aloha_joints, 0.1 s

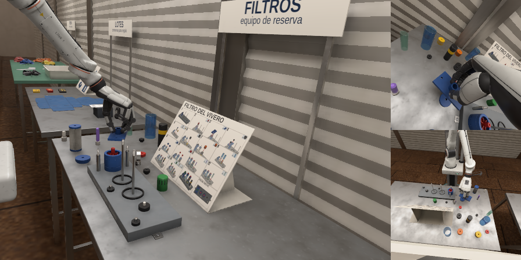R joints -31 13 123 -68 30 83, 567 228 128, 1 1 -100, 99 -15 1, 17, tips 21 47 176, 34 86 178, 9 85 177, -14 61 80, -31 59 72. Torso joints 587. Base. Camera 196 -915 507, 53 79 -29, 84 -53 9
[-0.543, 0.222, 2.143, -1.180, 0.528, 1.454, 0.13, 0.021, 0.047, 0.176, 0.034, 0.086, 0.178, 0.009, 0.085, 0.177, -0.014, 0.061, 0.080, -0.031, 0.059, 0.072, 0.587, 0.000, 0.000, 0.000]

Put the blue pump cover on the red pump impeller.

[-0.550, 0.189, 2.156, -1.160, 0.673, 1.485, 0.02, 0.024, 0.070, 0.169, 0.031, 0.072, 0.174, 0.008, 0.074, 0.172, -0.015, 0.061, 0.080, -0.030, 0.059, 0.073, 0.587, 0.000, 0.000, 0.000]
